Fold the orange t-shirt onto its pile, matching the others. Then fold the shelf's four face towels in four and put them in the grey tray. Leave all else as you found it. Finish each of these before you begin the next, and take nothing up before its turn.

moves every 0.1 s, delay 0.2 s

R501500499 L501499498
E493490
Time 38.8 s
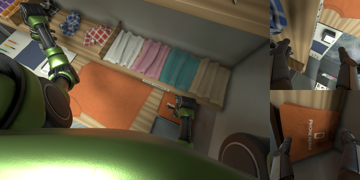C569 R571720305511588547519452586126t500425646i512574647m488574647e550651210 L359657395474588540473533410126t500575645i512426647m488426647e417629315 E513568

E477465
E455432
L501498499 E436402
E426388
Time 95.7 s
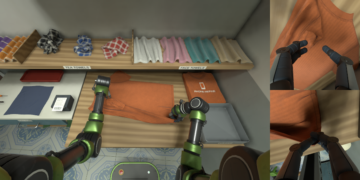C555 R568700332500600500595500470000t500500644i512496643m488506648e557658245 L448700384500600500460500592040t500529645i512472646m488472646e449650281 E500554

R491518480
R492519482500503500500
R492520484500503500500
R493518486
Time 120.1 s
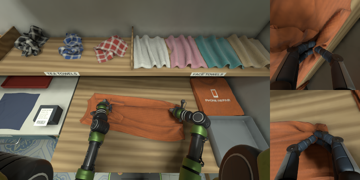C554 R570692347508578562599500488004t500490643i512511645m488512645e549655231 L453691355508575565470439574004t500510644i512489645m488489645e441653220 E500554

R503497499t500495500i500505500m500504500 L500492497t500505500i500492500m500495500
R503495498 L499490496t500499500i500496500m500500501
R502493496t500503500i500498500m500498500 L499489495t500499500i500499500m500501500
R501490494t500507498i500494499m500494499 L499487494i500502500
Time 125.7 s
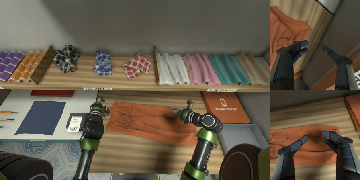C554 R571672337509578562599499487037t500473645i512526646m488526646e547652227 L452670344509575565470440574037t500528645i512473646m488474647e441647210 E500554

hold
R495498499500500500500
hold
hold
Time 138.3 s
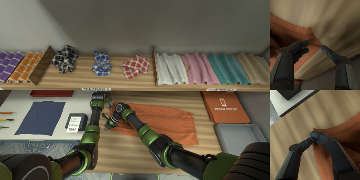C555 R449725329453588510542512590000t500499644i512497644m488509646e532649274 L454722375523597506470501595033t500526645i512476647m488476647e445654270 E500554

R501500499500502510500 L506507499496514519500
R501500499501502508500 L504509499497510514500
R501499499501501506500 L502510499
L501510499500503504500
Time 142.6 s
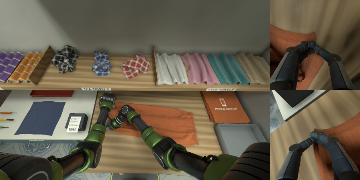C555 R449725329441580512542518589000t500499644i512496644m488509646e535651273 L455729372500600499488501599000t500503646i512492647m488493647e448653272 E500554

Li500506500m500502499
Li500505499m500503498
Lt500484491i500512494m500513494
Lt500472481i500521488m500523488
Lt500466474i500527483m500529483
hold
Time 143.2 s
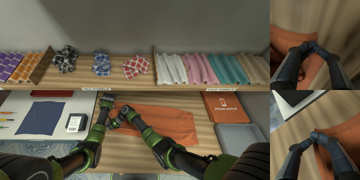C555 R449725329441580512542518589000t500499644i512496644m488509646e535651273 L455729373500600499488501599000t500502646i512496647m488495647e448653272 E500554

Lt500469476
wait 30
L501500498501500501500
R501499499502501500500 L501497498502500501500
R501498499503502501500 L502493498504500502500
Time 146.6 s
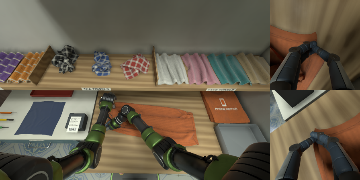C555 R449725329441580512542518589000t500499644i512496644m488509646e535651272 L455729372500600500488500599000t500500645i512497646m488496647e448654271 E500554

R502498498504503501500 L502490498505499503500
R502497498504502501500 L502489498505499503500
R501498498503502500500 L502490498504500503500
R501499498502501500500 L501494499503500502500
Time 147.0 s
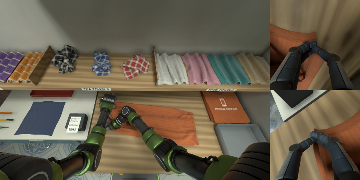C555 R449725328441579516544515589000t500499644i512496644m488509646e537652269 L456727372498600504487495599000t500500645i512497646m488496646e448654268 E500554

hold
hold
L501499499
Li500525485
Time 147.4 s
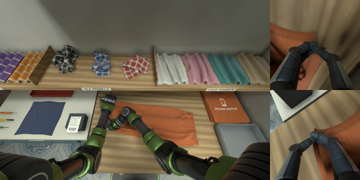C555 R449725329441579518545514588000t500499644i512496644m488509646e537652268 L456725372496600507487493599000t500500645i512497646m488496646e448655267 E500554

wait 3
L500499500t500470477i500524485m500526484
Lt500482486i500513491m500515490
L500498501500500499500t500508497i500492498m500493498
L501498502t500527501i500477501m500481500
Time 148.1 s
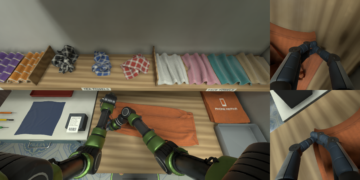C555 R449725329441579518545514588000t500499644i512496644m488509646e537652268 L456725372496600507487493599000t500501645i512497646m488496646e448655266 E500554

L501497503499500498500t500529502i500473502m500477502
L501496504499500498500i500480502m500479502
L500496504499500498500
L500496503500500498500t500503500
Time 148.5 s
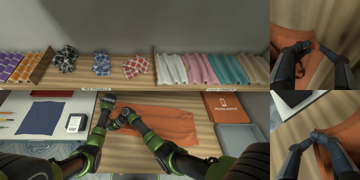C555 R449725329441579518545514588000t500499644i512496644m488509646e537652268 L456725373498600506487494599035t500527645i512474647m488476647e448654268 E500554

L500497503500500498500m500498500
L500497503
L501497502500500498500
L501498502
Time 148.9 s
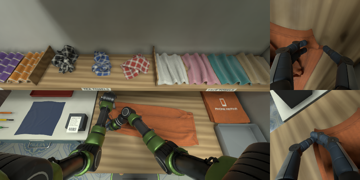C555 R449725328441579518545514588000t500499644i512496644m488509646e537652268 L456724374500600506487494599042t500530645i512471646m488471647e448654269 E500554

L501498501
hold
hold
hold
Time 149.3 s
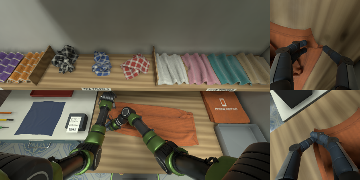C555 R449725328441579518545514588000t500499644i512496644m488509646e537652268 L456723375501600506487495599042t500530645i512471646m488471647e448654270 E500554

L502499498500501501500
R501499500 L504500497499502501500
L506501496498503502500
R501500501 L508503496497504502500
R502501502 L508504496497504503500
R502501503 L507506497496505503500
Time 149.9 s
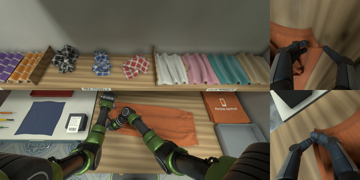C555 R450725329441579518545514588000t500499644i512496644m488509646e537652268 L457724374500600504489496599042t500530645i512471646m488471647e448654270 E500554

R502501503 L505507497
R502501503 L503508498
R502501502 L502507499
R502501501 L501505499
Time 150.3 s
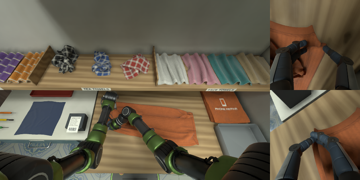C555 R450725330441579518545514588000t500499644i512496644m488509646e537652269 L459726374497600501494499600042t500530645i512471646m488471647e449653272 E500554

L500503499
hold
R501499500
hold
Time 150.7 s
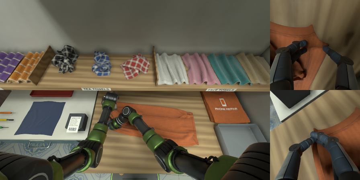C555 R450726330441579518545514588000t500499644i512496644m488509646e537652270 L459728373497600500494499600042t500530645i512471646m488471647e449653272 E500554

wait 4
L501500499
L501502499
L501503499
L500503499
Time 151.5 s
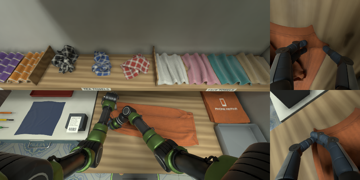C555 R450725331441579518545514588000t500499644i512496644m488509646e537652270 L459728373497600500494499600042t500530645i512471646m488471647e449653272 E500554

L500503499
hold
hold
L500502499
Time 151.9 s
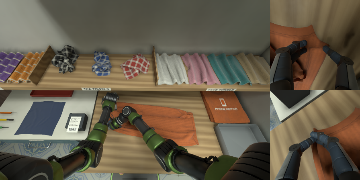C555 R450725331441579518545514588000t500499644i512496644m488509646e537652270 L459729374497600501494499600042t500530645i512471646m488471646e449653273 E500554

hold
hold
Lt500501501m500501500
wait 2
Lt500495500i500505500m500505500
L500502498
Lt500495500
L500502497t500495500i500505500m500504500
Lt500495500i500505500m500504500
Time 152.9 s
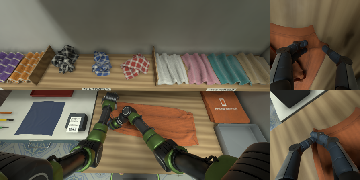C555 R450725331441579518545514588000t500499644i512496644m488509646e537652270 L459729374497600501494499600037t500527646i512474646m488473646e449653273 E500554

Lt500495500i500505500m500504500
Lt500495500i500505500m500504500
L500503498t500495500i500505500m500505500
Lt500495500i500505500
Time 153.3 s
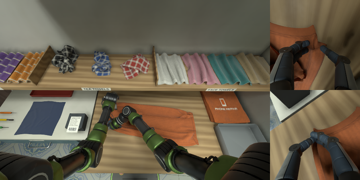C555 R450725331441579518545514588000t500499644i512496644m488509646e537652270 L459728374497600501494499600027t500521645i512479647m488476646e449653272 E500554

Lt500495500i500505500m500505500
Lt500495500i500505500m500505500
L500502498t500495500i500505500m500505500
Lt500495500i500505500m500505500
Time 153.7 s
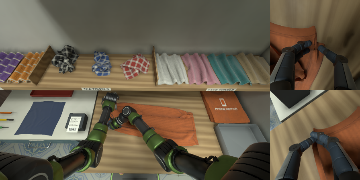C555 R450725331441579518545514588000t500499644i512496644m488509646e537652270 L459729374497600501494499600017t500516645i512484647m488479647e449653273 E500554

Lt500496500i500505500m500505500
L500503498t500495500i500506500m500505500
Lt500495500i500506500m500506500
L500502498t500495500i500506499m500506499
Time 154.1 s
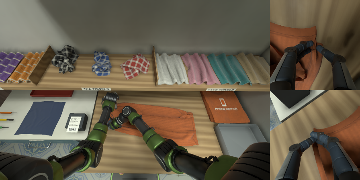C555 R450725331441579518545514588000t500499644i512496644m488509646e537652270 L459728374497600501494499600009t500512645i512489647m488483647e449653273 E500554

Lt500500499i500507499m500507499
Lt500500499i500508499
Lm500507500
Li500503498m500502499
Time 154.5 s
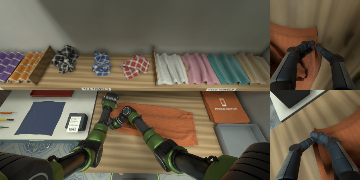C555 R450725331441579518545514588000t500499644i512496644m488509646e537652270 L459728374497600501494499600004t500511645i512493648m488486647e449653273 E500554

Lt500486494i500512494m500511495
Lt500473485i500522487m500521489
Lt500466478i500529483m500528486
Lm500526486
L500502498t500468479
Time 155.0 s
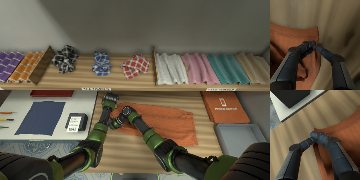C555 R450725331441579518545514588000t500499644i512496644m488509646e537652270 L459729374497600501494499600001t500509645i512494647m488489646e449653273 E500554

L500502497
hold
L500502496
hold
L500503496
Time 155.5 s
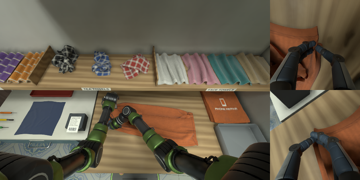C555 R450725331441579518545514588000t500499644i512496644m488509646e537652270 L459729374497600501494499600000t500509645i512494647m488490646e449653272 E500554

L500503496
hold
L500503495
hold
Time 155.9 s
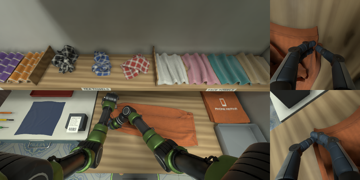C555 R450725331441579518545514588000t500499644i512496644m488509646e537652270 L459729373497600501494499600000t500509645i512494647m488490646e449653272 E500554

L500503495
L500503495
hold
hold
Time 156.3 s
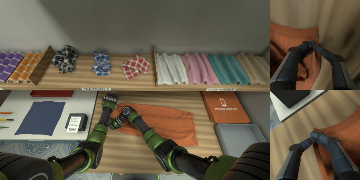C555 R450725331441579518545514588000t500499644i512496644m488509646e537652270 L459729373497600501494499600000t500509645i512494647m488490646e449653271 E500554

L500503496
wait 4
R500499499502502500500 L500502496501500500500
R500498498505503499500 L500500496502500501500
R500497497508505499500 L501497496504500501500
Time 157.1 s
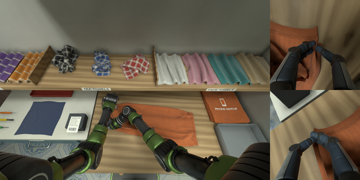C555 R450725331441579518545514588000t500499644i512496644m488509646e537652270 L459729372497600501494499600000t500509645i512494647m488490646e449654271 E500554

R501496497511507498500 L502494496506501502500
R501494497515510498500 L504490497509501502500
R502491497518512498500 L506487497511501502500
R506487496519513498500 L510484496512501504500
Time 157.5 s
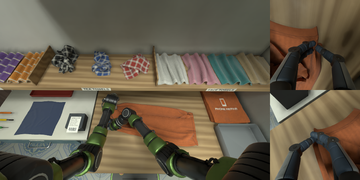C555 R450725330443578528550505586000t500499644i512496644m488509646e540654263 L460728371496600506495494600000t500509645i512494648m488490645e449655266 E500554

R511484495519513497500 L515481496511502505500
R519482494518512497500 L522480495510502506500
R525481493518511497500 L528480494510502507500
R530483493517511497500 L531483494509502507500
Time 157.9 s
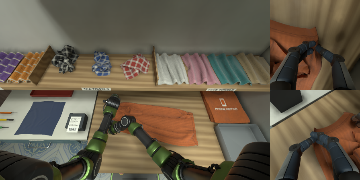C555 R452722330450572548560489579000t500499644i512496644m488509646e545656255 L462724371493598517496483598000t500509645i512494647m488490645e449656261 E500554

R531486492515509498500 L532486493508503507500
R531491493511506498500 L532491493504502506500
R531494493 L532494494501502506500
R531497494 L532496495498501506500
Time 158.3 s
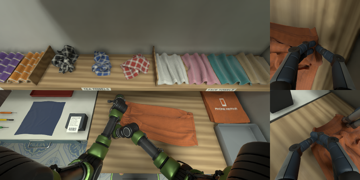C555 R462716329460563567569472567000t500499644i512496644m488509646e557658242 L472718369485595528501472596000t500509645i512494647m488490645e450656257 E500554

R531498494501499499500 L532497495497501506500
R532499494 L533498495496501506500
R532499494500498499500 L534498494497501506500
R533498494 L534499494497500506500
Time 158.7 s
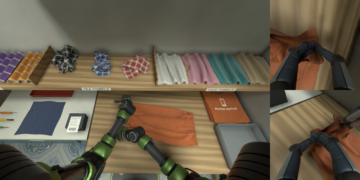C555 R472715327462560570569469565000t500499644i512496644m488509646e562657236 L482716368479594526504474596000t500509645i512494647m488490645e454656261 E500554

R533499494500499498500 L534498494497500506500
R530499494500499498500 L531498495497500505500
R527499495 L527499495497501504500
R521500496500499499500 L521499496497501503500
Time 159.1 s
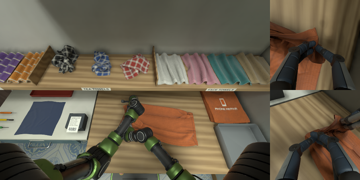C555 R482714325461561569568468566000t500499644i512496644m488509646e565656229 L492716366473593523506478597000t500509645i512494647m488490645e460654266 E500554

R516499497 L516500497
L510499498499500501500
R505500498
hold
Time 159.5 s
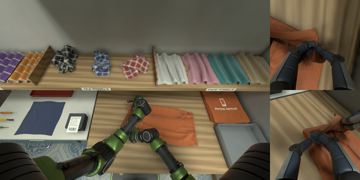C555 R489714324461561568567467567000t500499644i512496644m488509646e566655225 L499716365469593521507481598000t500509645i512494647m488491645e463652269 E500554

hold
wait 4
L498500500
hold
hold
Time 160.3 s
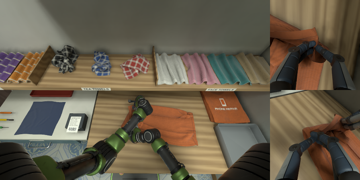C555 R490714324461562569567467567000t500499644i512496644m488509646e566655225 L500716365469593520507481598000t500509645i512494647m488491645e464652269 E500554

hold
L500499499
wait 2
B500498500
B499491500
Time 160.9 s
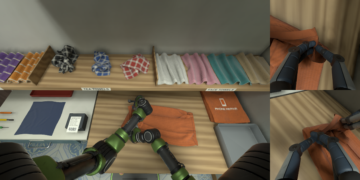C555 R490714324461562569567467567000t500499644i512496644m488509646e566655225 L500716365469593520507481598000t500509645i512494647m488491645e464652269 E500554

B497480500
B496469500
B495459499
B494451499
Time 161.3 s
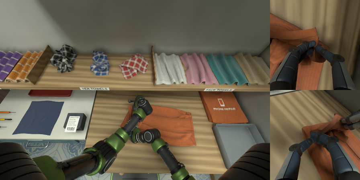C554 R496714321461562568566467567000t500499644i512496644m488509646e574654222 L506715362470593520507481598000t500509645i512494647m488491645e472651266 E500554

L502499499500500501500 B493445499
B493441500
L499500499 B492438499
B492437499
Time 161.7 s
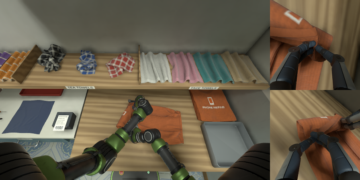C555 R499716322462562569567467566000t500499644i512496644m488509646e574656222 L509717363469593521509481598000t500509645i512494647m488491645e472653268 E500554

B492438499
B493440500
B493444499
B494451499
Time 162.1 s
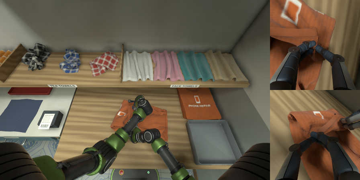C555 R497716325461561568566467568000t500499644i512496644m488509646e574657227 L507718367468593520507481598000t500509645i512494647m488491645e472654271 E500554

B495459499
B496468500
B497477500
B498488500
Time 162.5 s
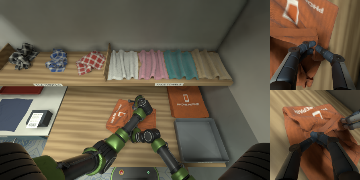C555 R492715323460561568566468568000t500499644i512496644m488509646e569656225 L501717364468593520506481598000t500509645i512494647m488491645e466653268 E500554

hold
hold
hold
hold
